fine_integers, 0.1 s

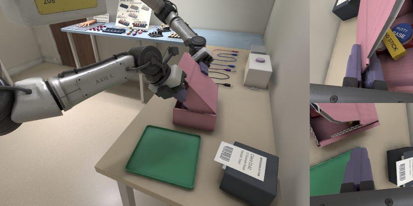R 496 71 160, 38 55 -75, 83 16 54, 0. L 454 294 140, 59 -75 -30, -65 -22 -73, 6. Base. Camera 731 -339 464, -53 62 -58, 77 64 -2
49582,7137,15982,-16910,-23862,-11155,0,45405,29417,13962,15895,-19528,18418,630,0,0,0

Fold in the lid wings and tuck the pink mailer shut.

49957,9364,20521,-18956,-22950,-10682,26,44790,29190,13016,15359,-20372,19315,0,-15,-13,0
